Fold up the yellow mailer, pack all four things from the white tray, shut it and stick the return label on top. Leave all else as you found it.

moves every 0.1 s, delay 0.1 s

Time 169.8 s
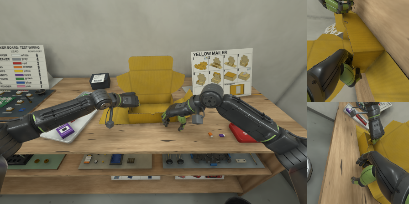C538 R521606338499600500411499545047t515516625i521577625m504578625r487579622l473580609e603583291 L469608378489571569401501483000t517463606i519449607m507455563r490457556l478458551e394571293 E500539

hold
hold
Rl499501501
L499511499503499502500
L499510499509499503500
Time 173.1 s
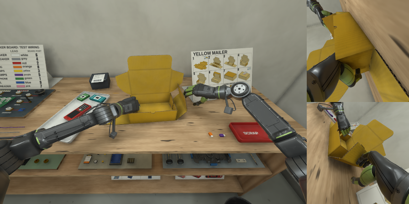C538 R544598376464584540415453523046t515516625i521575625m504578625r487579622l472580610e606587286 L468607377483546587402500481000t516463606i519450608m507455563r490457556l478458551e392582287 E500539

R467494502506487506500i501503501
R468498504507488504500i501504501
R469501505509491500500i501504501
R473504505511494497500
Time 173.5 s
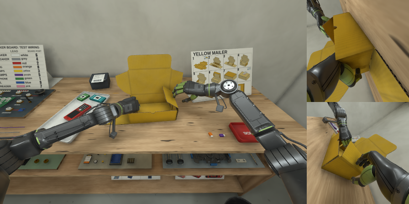C538 R532596377452578540416447504046t515516625i521576625m504578625r487579622l472580610e598590291 L468607377483546587402500481000t516463606i519450608m507455563r490457556l478458551e392582287 E500539

R478506504512497495500i501504500
R485508503512500490500
R490508502511502486500
R494507502509503484500i500499500
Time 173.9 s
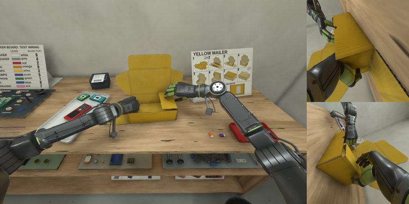C538 R524598379459575552410457492048t515516625i521581626m504578625r487579622l472580610e594592293 L468607377483546587402500481000t516463606i519450608m507455563r490457556l478458551e392582287 E500539

R496507501509503483500i500498500
R497506501509503484500i500497500
R498506502509502484500i500497500e504490502
R498507502510502484500i500497500 L499507499500500501500
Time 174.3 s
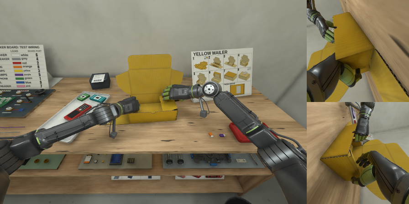C538 R523601380480574564402481492048t515516625i521580625m504578625r487579622l472580610e595589294 L469607377483546587402500481000t516463606i519450608m507455563r490457556l478458551e393582287 E500539

R499507502511501486500i500497500
R498511504514501491500i500497500
R498514506516501496500i500497500
R499511503510500499500
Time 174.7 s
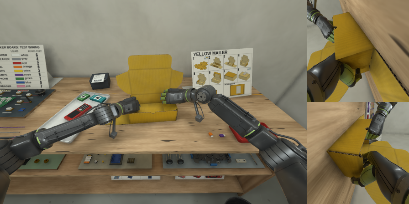C538 R522605382493562578400499492047t515516625i521578625m504578625r487579622l472580610e596588294 L469607377483546587402500481000t516463606i519450608m507455563r490457556l478458551e393582287 E500539

hold
Ri500498500
hold
Ri500499500m500495500r500494500l501497500
R502500500
R503500500m500495500r500494500
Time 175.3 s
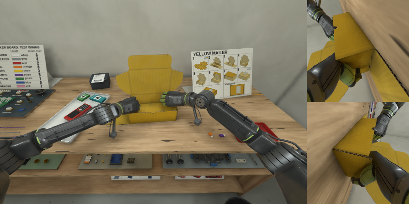C538 R522607383493558581400500492046t515516625i521577625m504577625r487578622l472579610e596591292 L469607377483546587402500481000t516463606i519450608m507455563r490457556l478458551e393582287 E500539

R504500500m500495500r500494500l500497500
R504499501i500499500m500495500r500494500
R504499501i500499500m500495500r500494500l500497500
R505499501i500499500m500498500r500494500l500497500
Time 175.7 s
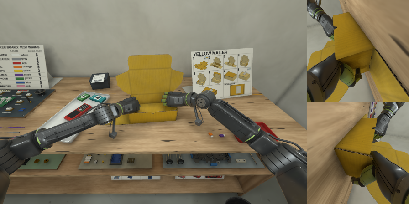C538 R524607383493558581400500492043t515516625i521579626m504570625r487569622l473576610e597591291 L469607377483546587402500481000t516463606i519450608m507455563r490457556l478458551e393582287 E500539

R505500500500500498500t501516498i500492499m500496499r500501500l500496500
R505500500501500497500t502531492i500484497m500492497
R504499500501501497500t504540485i500478495m500488495
Rt503528488
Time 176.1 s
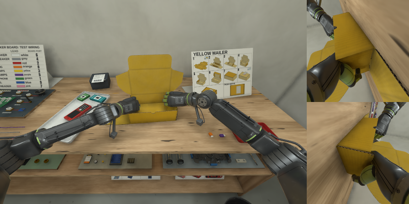C538 R525607383494558582400502492026t516530623i521574625m504568625r487567622l473572610e598590291 L469607377483546587402500481000t516463606i519450608m507455563r490457556l478458551e393582287 E500539

R501499500500500500500t503524489i499478494m501486496r500495500l500494500
Rt503522490m501485496
Rt503523489i499478494m501485496r500494499l500494499
Rt503525488i499479494m500484495r500495499l500495499
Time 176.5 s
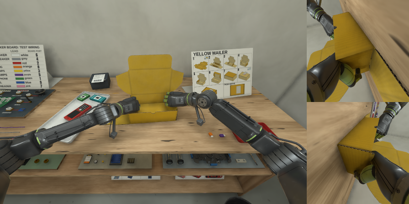C538 R526607383495558582400503492015t516538621i521570625m504565625r487565622l473567610e598590291 L469607377483546587402500481000t516463606i519450608m507455563r490457556l478458551e393582287 E500539

Rt503527487i499479494
hold
R501500501t503523490i500482495r500499500l500498500
R501504501500500498500t503520492i500484495m501487495
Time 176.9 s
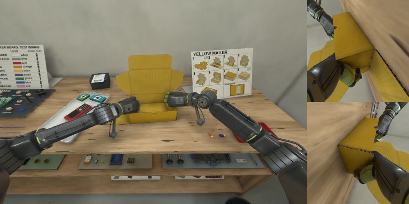C538 R526607383495558582400503492014t516538621i521568625m504564626r487560621l473562609e598590291 L469607377483546587402500481000t516463606i519450608m507455563r490457556l478458551e393582287 E500539

R501508501500501497500t502517493i500486496
R501511501500501495500t502515494i499487496m501489496
R501515501500500493500t503514495i499488497
R501518501499500492500i500489497 L499508499
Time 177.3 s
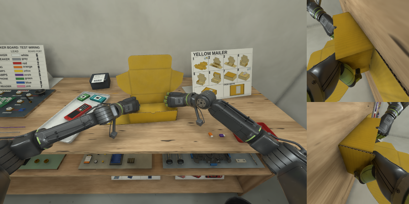C538 R526608384498556583401508492013t515537621i521567625m504563626r487560621l473561609e597590292 L469607378483546587402500481000t516463606i519450608m507455563r490457556l478458551e393582288 E500539

R502521501499501492500t502513496m500491497
R502522500499500494500t502512496m500493498
R502522500499500496500t503514495i500492498m500492498r500498500l500498500 Lt505478485
R503521500r500497500
